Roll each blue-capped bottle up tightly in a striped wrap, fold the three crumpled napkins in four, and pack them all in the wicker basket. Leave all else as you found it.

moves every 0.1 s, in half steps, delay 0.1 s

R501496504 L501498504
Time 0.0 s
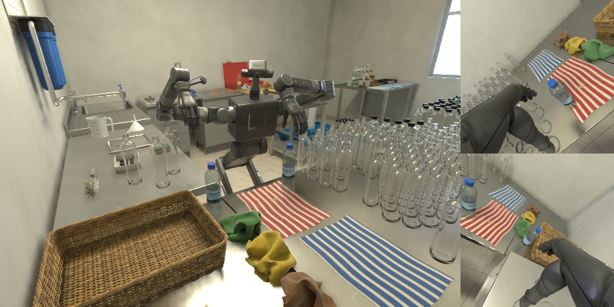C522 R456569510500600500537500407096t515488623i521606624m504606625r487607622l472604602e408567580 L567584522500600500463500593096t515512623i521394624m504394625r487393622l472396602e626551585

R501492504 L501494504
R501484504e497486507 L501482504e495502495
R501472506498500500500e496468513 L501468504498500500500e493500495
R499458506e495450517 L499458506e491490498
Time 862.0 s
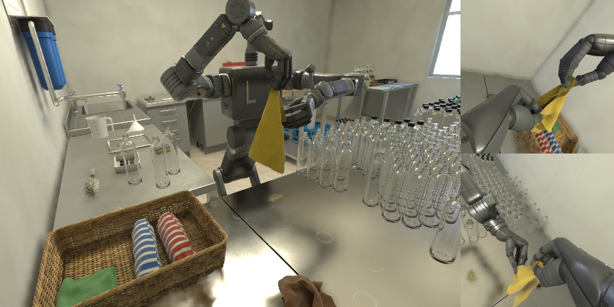C522 R533522435500599512591505459000t514548620i523556625m503556625r487551622l473553609e455520463 L537546440406527481480500598000t514456624i521449626m503452625r488453622l472451609e633536528

R460478484509516494500t501488504i498502500m501502500r500508500l499507500 L531494514
R456484482513524493500t501482503i499508500m501508500r500510500l499510500 L542492516502498498500
R458494484514526491500t500488502i499504500m500503500r500504500l500504500 L549484519503496495500
R465506489514526491500t500491500i500507500m500506500r500507500l500507500 L549472521506490489500
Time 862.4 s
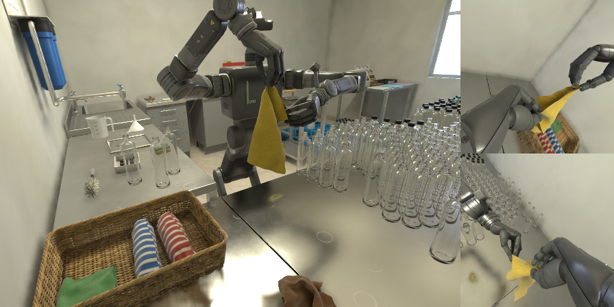C522 R526518432505598517587505450009t515536624i521560625m504560625r487560622l472561609e452520465 L543545441406527481480500598000t514456624i521449626m503452626r488453622l472451609e637533532

R469514490514526489500t500498500i500502500m500502500r500503500l500503500 L549466521509484482500
R476516495512524489500t500495500i500507500m500507500r500507500l500508500 L543462520512480479500e511436526
R479516496510520490500t500498500i500502500m500503500r500503500l500503500 L536462517514478479500
R483518497509518492500t500493500i500507500m500507500r500507500l500507500e470514512 L529462514516478478500
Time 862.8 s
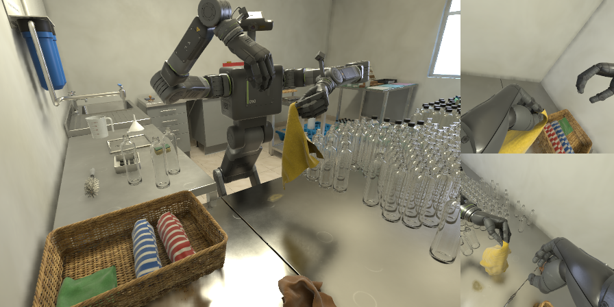C522 R520521429515596525577504436024t515528624i521566625m504566625r487566622l472568609e445524467 L553540444411538473470497595000t514456624i521448626m503452626r488453622l472451609e641523538

R485518499507516493500t500498500i500502500m500502500r500502500l500502500 L527462513516478478500
R490520500506516491500t500493500i500506500m500506500r500507500l500507500 L527462511516478478500
R490522502508516490500t500498500i500502500m500502500r500502500l500502500 L525464511516478478500
R490524502510518488500t500495500i500505500m500504500r500505500l500505500 L525462511516478480500
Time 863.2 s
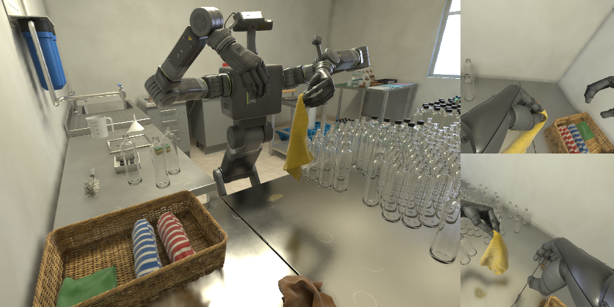C522 R517525428524593528569503428034t515522624i521572625m504572625r487572622l472574609e438527469 L559533446423554465455492589000t515456624i521448626m503452625r488453622l472451609e640510541

R493526504510518488500t500498500i500502500m500502500r500502500l500502500 L522460510519478484500
R495530505509520486500t500497500i500502500m500503500r500502500l500503500 L522460508520476488500
R499532506511522484500i500501500r500501500 L522458508520476490500
R502534508511522482500 L520460506521476492500
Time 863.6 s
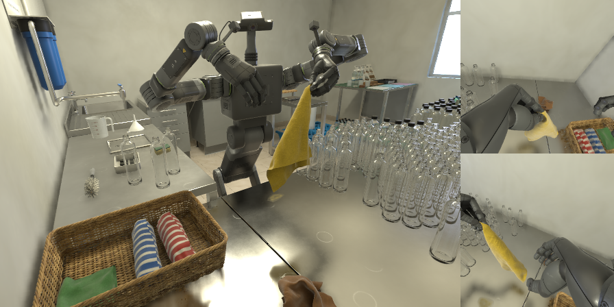C522 R516530429536588530559503420042t515518624i521576625m504576625r487576622l472578609e432531473 L564526447436567462440487579000t515456624i521448626m503452625r488453622l472451609e635499542

R506536511511522482500 L520462506521474494500
R509536513509522482500 L517466505522472496500e460458494
R511538514509520482500t500499500i500501500r500501500 L517466505520472498500e458460492
R513538516507520482500 L515468503520472500500e457466490
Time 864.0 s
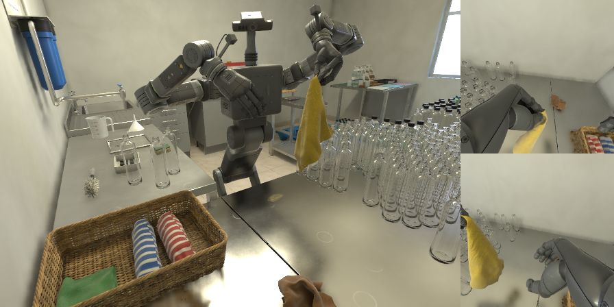C522 R517538430551581529547502412044t515517624i521576625m504577625r487577622l472579609e425536478 L568520448446575462426480565000t515456624i521448626m503452625r488453622l472451609e628490541

R515538515507518482500 L513470504518472500500
R518538517507518482500 L511470502518472500500
R520538518507518482500m500501500l500501500 L511470502518472500500
R520538520505518483500 L508474500519472502500
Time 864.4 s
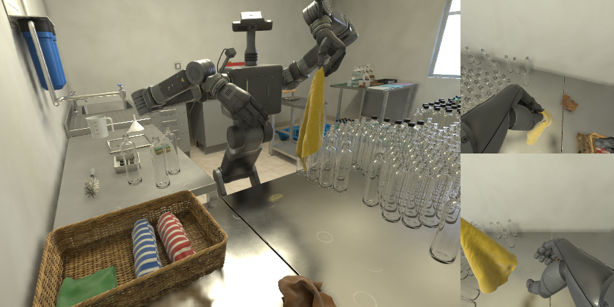C522 R520545432565572526535502406046t515517624i521577625m504577625r487578622l472579609e419539484 L571514448453580462416472546000t515456624i521448626m503453625r488453622l472451609e620484539

R523538522505516483500 L508474500517472505500
R522536520505514483500 L506478501515472505500
R522532518503512485500 L504480501513476504500
R519526514502510489500 L502484502511482504500
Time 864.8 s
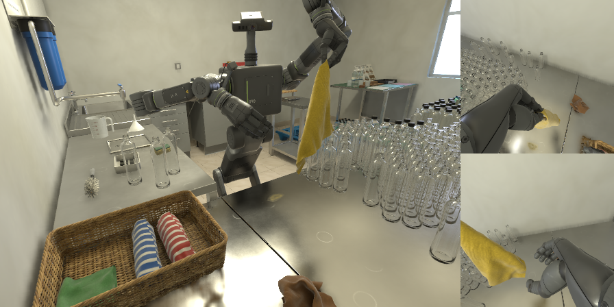C522 R525553435575563520524502403046t515517624i521577625m504578625r487578622l472580609e416540487 L572509447458583464410465525000t515456624i521448626m503453625r488453622l472451609e612482535

R515518513502508491500 L502486502509486502500
R510508508 L502492502504492501500
hold
hold
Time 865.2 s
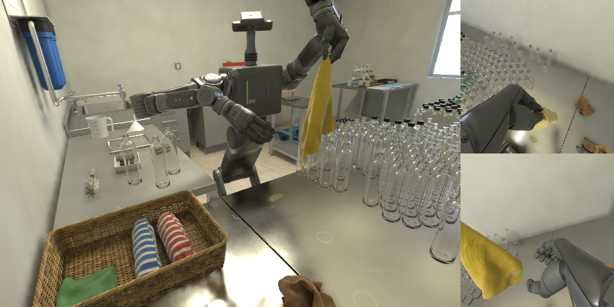C522 R528557437580557517519502402046t515517624i521577625m504578625r487578622l472580609e415542488 L573507447460585465408463513000t515456624i521447626m503453625r488453622l472451609e606481533

R501496504
hold
hold
hold
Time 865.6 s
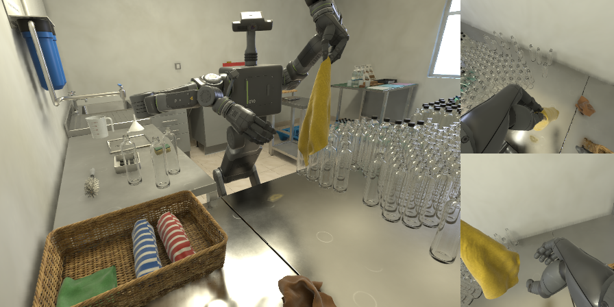C522 R528557437580557517519502402046t515517624i521577625m504578625r487578622l472580609e415542488 L573507447460585465408463513000t515456624i521447626m503453625r488453622l472451609e606481533

R503496504
R503496505
hold
hold
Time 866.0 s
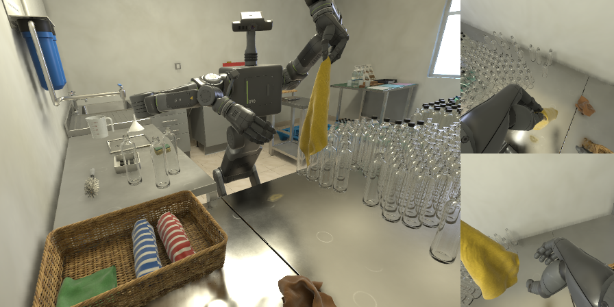C522 R528557438580557517519502402046t515517624i521577625m504578625r487578622l472580609e415542488 L573507447460585465408463513000t515456624i521447626m503453625r488453622l472451609e606481533

hold
hold
hold
hold
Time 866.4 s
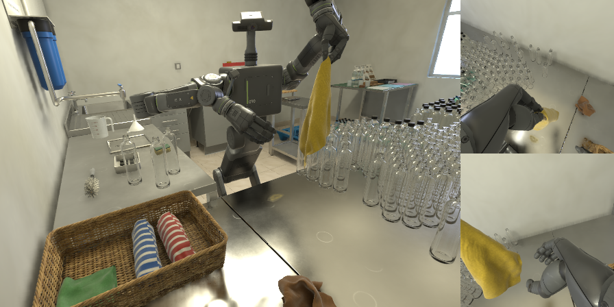C522 R528557438580557517519502402046t515517624i521577625m504578625r487578622l472580609e415542488 L573507447460585465408463513000t515456624i521447626m503453625r488453622l472451609e606481533

hold
hold
hold
hold
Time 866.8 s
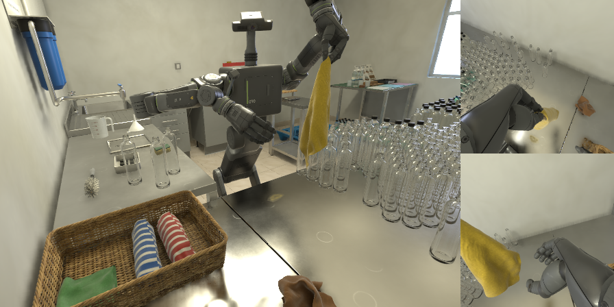C522 R528557438580557517519502402046t515517624i521577625m504578625r487578622l472580609e415542488 L573507447460585465408463513000t515456624i521447626m503453625r488453622l472451609e606481533

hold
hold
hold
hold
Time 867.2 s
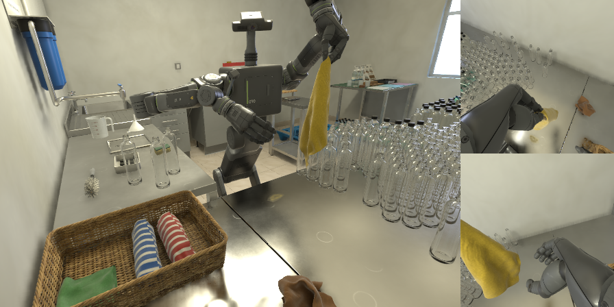C522 R528557438580557517519502402046t515517624i521577625m504578625r487578622l472580609e415542488 L573507447460585465408463513000t515456624i521447626m503453625r488453622l472451609e606481533

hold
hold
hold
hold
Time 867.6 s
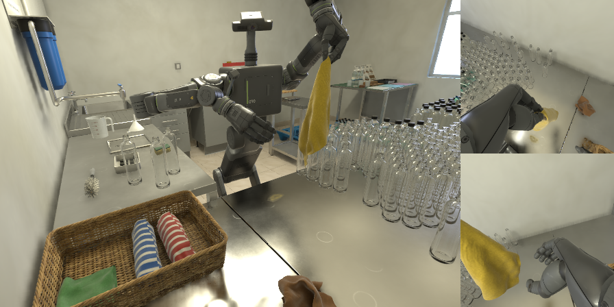C522 R528557438580557517519502402046t515517624i521577625m504578625r487578622l472580609e415542488 L573507447460585465408463513000t515456624i521447626m503453625r488453622l472451609e606481533

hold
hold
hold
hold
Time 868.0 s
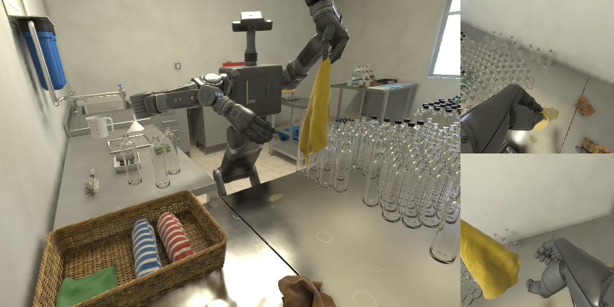C522 R528557438580557517519502402046t515517624i521577625m504578625r487578622l472580609e415542488 L573507447460585465408463513000t515456624i521447626m503453625r488453622l472451609e606481533

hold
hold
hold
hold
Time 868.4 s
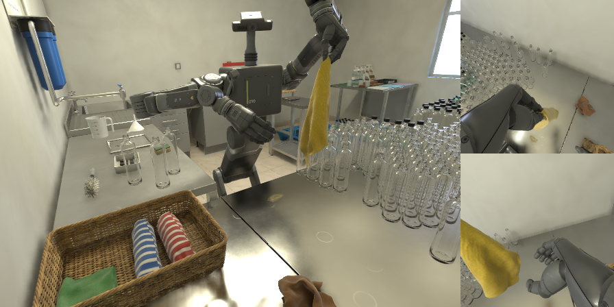C522 R528557438580557517519502402046t515517624i521577625m504578625r487578622l472580609e415542488 L573507447460585465408463513000t515456624i521447626m503453625r488453622l472451609e606481533

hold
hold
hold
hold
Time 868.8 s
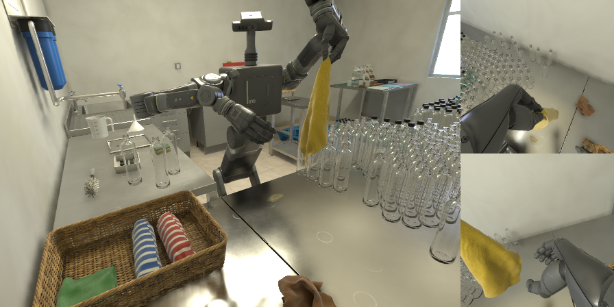C522 R528557438580557517519502402046t515517624i521577625m504578625r487578622l472580609e415542488 L573507447460585465408463513000t515456624i521447626m503453625r488453622l472451609e606481533

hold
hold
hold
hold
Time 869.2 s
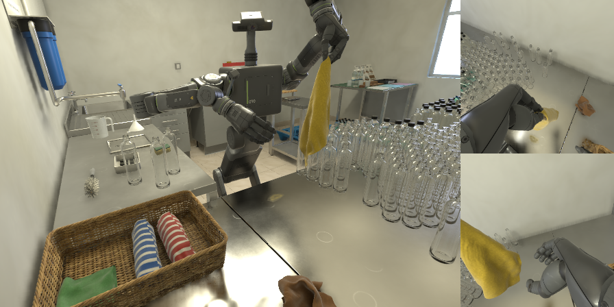C522 R528557438580557517519502402046t515517624i521577625m504578625r487578622l472580609e415542488 L573507447460585465408463513000t515456624i521447626m503453625r488453622l472451609e606481533

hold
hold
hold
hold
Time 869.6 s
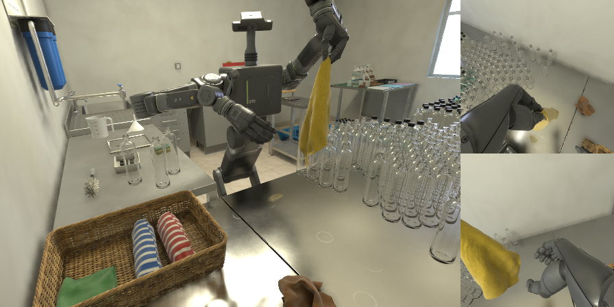C522 R528557438580557517519502402046t515517624i521577625m504578625r487578622l472580609e415542488 L573507447460585465408463513000t515456624i521447626m503453625r488453622l472451609e606481533

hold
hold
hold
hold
R502496500500498500500 L501498504500506500500
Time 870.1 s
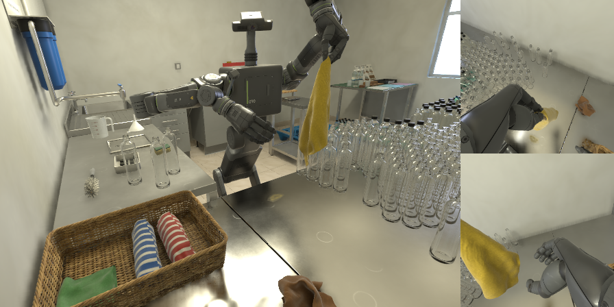C522 R528557438580557517519502402046t515517624i521577625m504578625r487578622l472580609e415542488 L573507447460585465408463513000t515456624i521447626m503453625r488453622l472451609e606481533

R505494497 L503498504502512498500
R507492493498496502500 L503496504503518495500
R508492490498494502500m500499500 L503496504505524493500
R508492488499492504500 L503498505505530493500
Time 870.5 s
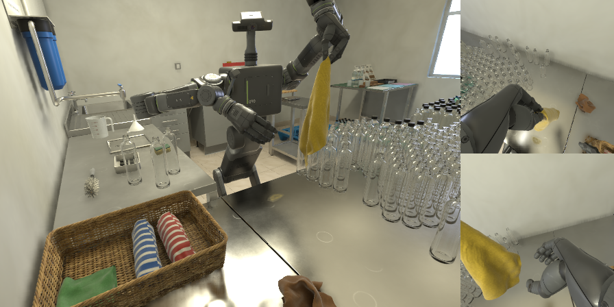C522 R529556436579558518521502402046t515517624i521577625m504578625r487578622l472580609e416542487 L573507447459586470409464521000t515456624i521447626m503453625r488453622l472451609e607481533

R510492488499492504500l500499500 L503498505505534493500e504502501
R509490486499492504500e513498485 L503498505505536493500
R511490485498492502500t500501500r500499500e513494485 L503496505504536491500
R510490488498492502500i500499500e517500484 L501498506504536491500t504471485
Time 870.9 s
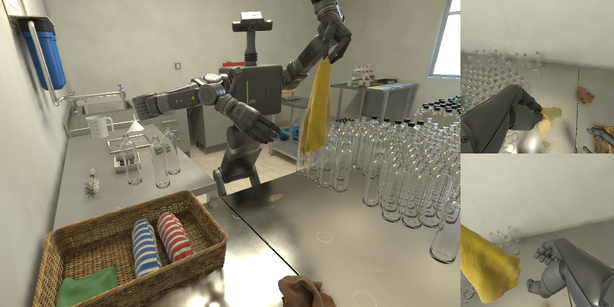C522 R531555433577560522527502404046t515517624i521577625m504577625r487578622l473579609e419543484 L573507448458589483415468541000t515455624i521447626m503453625r488453622l472451609e608482533

R510490488498490502500e517504484 L501498506504536491500
R510492488501490504500 L499498506502536491500
R510490488498490502500l500499500 L502496508502536491500
R511490492498490502500m500499500 L502496510500536492500
